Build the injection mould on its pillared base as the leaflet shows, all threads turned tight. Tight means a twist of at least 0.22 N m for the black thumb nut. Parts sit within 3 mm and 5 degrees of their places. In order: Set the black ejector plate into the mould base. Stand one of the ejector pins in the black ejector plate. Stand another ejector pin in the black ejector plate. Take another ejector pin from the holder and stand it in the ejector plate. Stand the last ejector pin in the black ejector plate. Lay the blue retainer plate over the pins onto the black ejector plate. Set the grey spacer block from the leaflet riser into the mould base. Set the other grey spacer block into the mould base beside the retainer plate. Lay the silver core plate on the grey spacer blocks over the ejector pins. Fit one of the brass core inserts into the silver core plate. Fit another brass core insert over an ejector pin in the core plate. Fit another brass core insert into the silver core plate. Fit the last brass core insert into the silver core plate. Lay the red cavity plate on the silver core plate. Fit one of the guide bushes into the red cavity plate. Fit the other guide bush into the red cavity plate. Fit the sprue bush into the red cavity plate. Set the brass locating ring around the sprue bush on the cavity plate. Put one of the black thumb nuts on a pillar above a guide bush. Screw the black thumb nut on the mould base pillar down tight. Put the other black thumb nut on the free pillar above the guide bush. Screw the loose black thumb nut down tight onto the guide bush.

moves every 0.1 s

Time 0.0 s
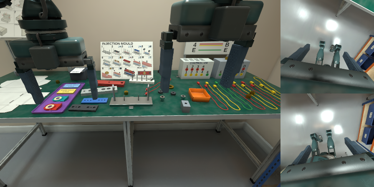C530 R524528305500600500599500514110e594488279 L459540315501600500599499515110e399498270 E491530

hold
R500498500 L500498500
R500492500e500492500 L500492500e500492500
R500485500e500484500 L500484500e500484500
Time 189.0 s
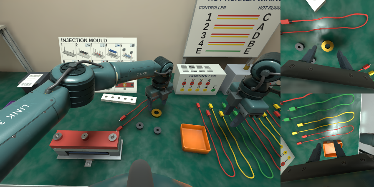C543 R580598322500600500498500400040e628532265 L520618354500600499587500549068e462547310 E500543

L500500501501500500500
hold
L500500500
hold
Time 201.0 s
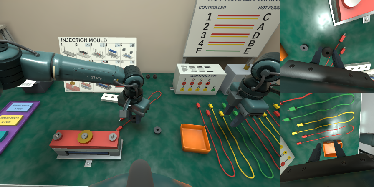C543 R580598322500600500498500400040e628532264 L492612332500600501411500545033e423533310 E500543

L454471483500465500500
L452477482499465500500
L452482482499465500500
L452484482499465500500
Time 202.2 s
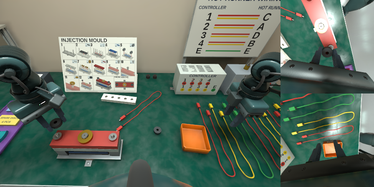C543 R580598322500600500498500400040e628532264 L434589311501600500441501420033e372526266 E500543

L485496495499493501500
hold
hold
hold
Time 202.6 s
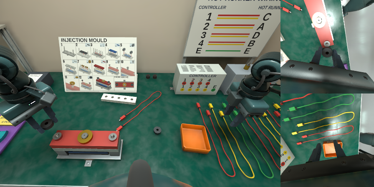C543 R580598322500600500498500400040e628532264 L428588309500600500448500414033e370527262 E500543

hold
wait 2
L499512501
L499524501
L499527500
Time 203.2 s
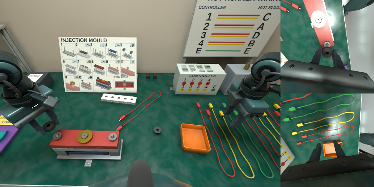C543 R580598322500600500498500400040e628532264 L428593309500600499448500414033e370528263 E500543

L500523500501500500500
L502516499
L503510499
L501506499
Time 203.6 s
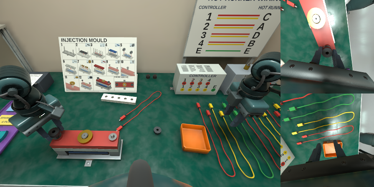C543 R580598322500600500498500400040e628532264 L429600309500600500448500414033e370530264 E500543

L500505500
L500505500
hold
hold
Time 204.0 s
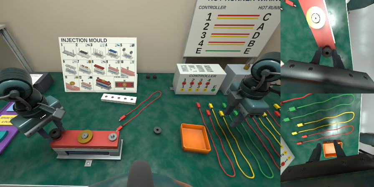C543 R580598322500600500498500400040e628532265 L428601309500600500448500414033e370531264 E500543

L500501500500524500500
L500500500499549500500e500497500
L500500500499561500500
L500500500500561500500
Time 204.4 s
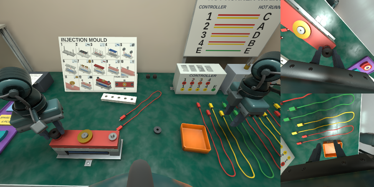C543 R580598322500600500498500400040e628532264 L428601309500600500407500464033e370530264 E500543

L500500500500561500500
L501500500500562500500e500498501
L501500500500562500500
L501500501500562500500
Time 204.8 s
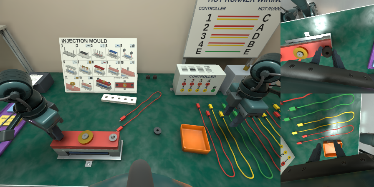C543 R580599322500600501498501400040e628532265 L428602309500600500408500540033e370531264 E500543

L501500501500561500500
L501500501500561500500e501498501
L502500500500561500500
L502500500500562500500
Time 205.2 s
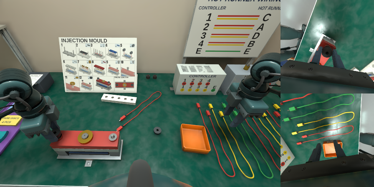C543 R580599322500600500498500400040e628532265 L428602309500600500483500598033e370531264 E500543

L502500500500562500500
L502500500499561500500e501498502
L502500500499561500500
L502500499499562500500
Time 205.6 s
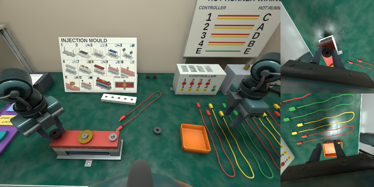C543 R580598322500600500498500400040e628532264 L428602310500600500556500583033e370531264 E500543

L502500499499562500500e501498501
L502500499499561500500
L502500499499561500500
L502500499499561500500
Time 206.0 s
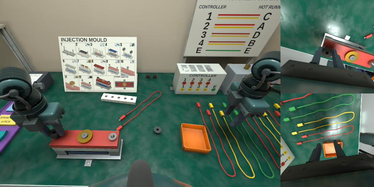C543 R580598322500600500498500400040e628532264 L428601310500600501600500498033e370530264 E500543

L502500499499561500500e501498502
L502500498499558500500
L501500499499537500500
L501500499500515500500
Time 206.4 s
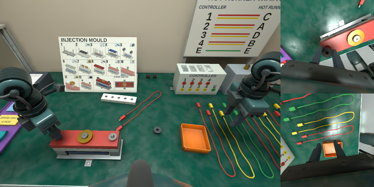C543 R580598322500600500498500400040e628532264 L428601310501600500578500437033e370530264 E500543

hold
hold
L501500499500499500511
hold
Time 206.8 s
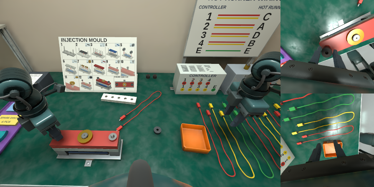C543 R580598322500600500498500400040e628532264 L429601310501600500577500437043e370530264 E500543

hold
hold
L500500500500496500500
L499500500500476500500
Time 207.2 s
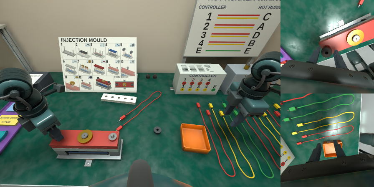C543 R580598322500600500498500400040e628532264 L429601310501600501581500441044e370530264 E500543

L499500499500454500500e501498501
L499500499500442500500
L500500500500439500500
L500500500500439500500
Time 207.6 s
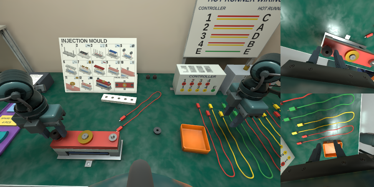C543 R580599322500600500498500400040e628532265 L428602309500600500598500519044e370531264 E500543

L500500500500439500500e500499500
L500500500500439500500
L500500500500439500500
L500500500500439500500
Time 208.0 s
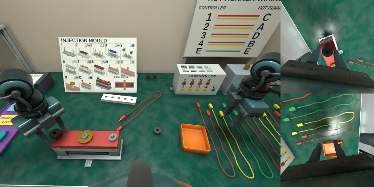C543 R580599322500600500498500400040e628532264 L428602309500600499548501588044e370531265 E500543

L500500500501439500500e500497499
L500500500501439500500
L501499500501439500500
L500500500500439500500
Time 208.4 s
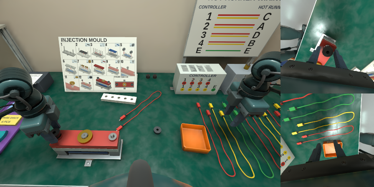C543 R580598322500600500498500400040e628532264 L429601309500600500463500593044e370530264 E500543

L500500500500440500500
L500500500501440500500e500498500
L500500500501439500500
L500500500500439500500
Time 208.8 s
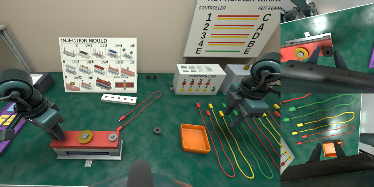C543 R580599322500600500498500400040e628532265 L428602309500600500405500531044e370531264 E500543

L500501500500439500500
L500500500501439500500e500500499
L500500500501439500500
L500500500500439500500e500497500
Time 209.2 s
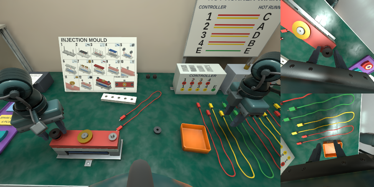C543 R580598322500600500498500400040e628532264 L428601309500600500415500447044e370531264 E500543

L500500500500439499500
L500500500500440500500
L500500500500440500500
L500500500500439500500e500497500
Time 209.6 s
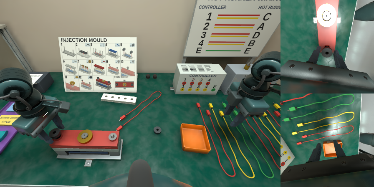C543 R580598322500600500498500400040e628532264 L428601309500600500476500403044e370531264 E500543

L500500500500443500500
L500500500500463500500
L500500500500486500460
L500500500500498500460
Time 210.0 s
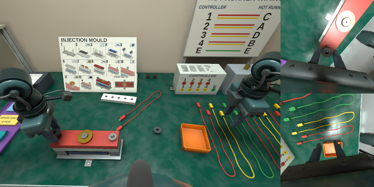C543 R580598322500600500498500400040e628532264 L428601309500600500530500405035e370530264 E500543

L500500500500500500462
hold
L500500499500504500500
L500500499500525500500
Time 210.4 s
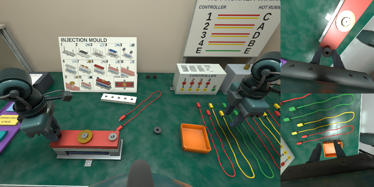C543 R580598322500600500498500400040e628532264 L428601309500600500525500403033e370530264 E500543

L501500499500547500500
L500500499500559500500
L500500499500561500500e501498501
L500500500500561501500
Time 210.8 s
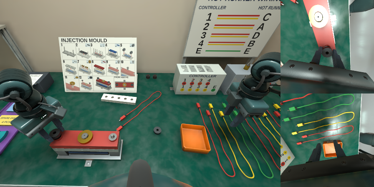C543 R580599322500600500498500400040e628533264 L428602309500600500446501416033e370532264 E500543

L501500500500560500500
L501500500499561500500
L501500500499561500500e501500501
L501500500500561500500
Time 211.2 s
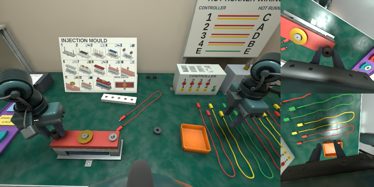C543 R580598322500600500498500400040e628532265 L428601309500600500401500488033e370531264 E500543

L501500500500561500500e501498501
L501500500500561500500
L501500500500561500500
L502500500500561500500
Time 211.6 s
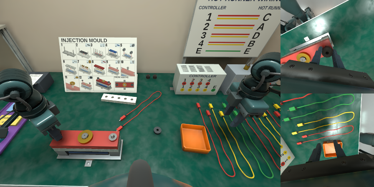C543 R580598322500600500498500400040e628532264 L428602309500600500427500569033e370531264 E500543

L502500500500561500500e501497501
L502500500500561500500
L502500500500561500500
L502500500499561500500
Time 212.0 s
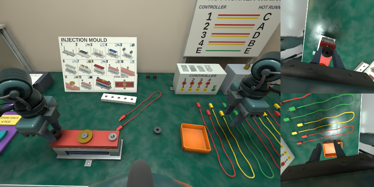C543 R580598322500600500498500400040e628532264 L428601310500600500506500600033e370530264 E500543

L502500499499561500500e500498501
L502500499499561499500
L502500499499561499500
L501500500500560500500
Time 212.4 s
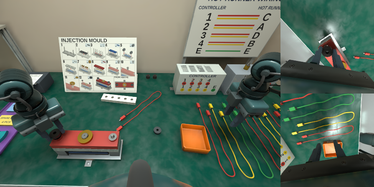C543 R580598322500600500498500400040e628532265 L428602309500600500580500559032e370531264 E500543

L501500500500561500500e501498501
L501500500500561500500
L501500500500561500500
L501500500499561500500
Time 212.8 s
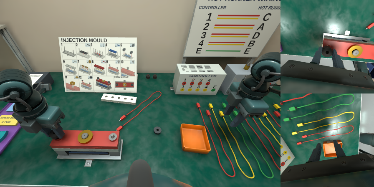C543 R580598322500600500498500400040e628532264 L428602309500600500597500476032e370531264 E500543

L501500500499557500500e501497502
L501500500500536500500
L502500500500514500500
L502500500500503500500
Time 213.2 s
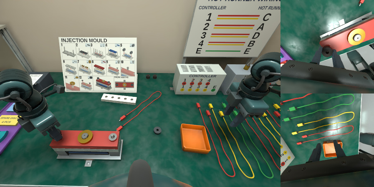C543 R580598322500600500498500400040e628532265 L428602309500600500578500438032e370530264 E500543

hold
hold
L502500500500499500512
hold
